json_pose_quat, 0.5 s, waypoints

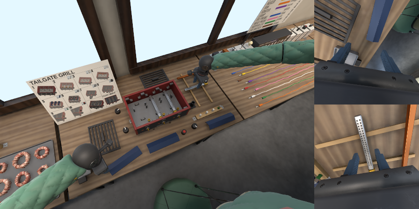R 763 -356 56, 0 0 -100, 100 -5 0, 42. L 502 360 131, 0 0 -100, -98 -21 0, 80. Base. Camera 330 186 905, 41 -23 -88, -41 -91 4
{"right": {"position": [0.763, -0.356, 0.056], "rotation": [0.002, -0.723, -0.691, 0.000], "gripper": 0.042}, "left": {"position": [0.502, 0.360, 0.131], "rotation": [0.001, 0.778, -0.628, 0.001], "gripper": 0.080}, "base": [0.000, 0.000, 0.000]}

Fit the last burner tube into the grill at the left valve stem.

{"right": {"position": [0.762, -0.364, 0.027], "rotation": [-0.001, -0.723, -0.691, 0.003], "gripper": 0.002}}
